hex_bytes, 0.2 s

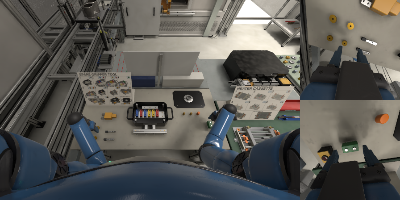R 480 840 316, 0 100 0, 0 0 100, 78. L -399 795 237, 0 100 0, 98 0 18, 48. Base. Head 0 58. Camera 906, 0 85 53, 100 0 0

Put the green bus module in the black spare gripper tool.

7FF80C9158008008002BC8008008008008008007D4800800800800800
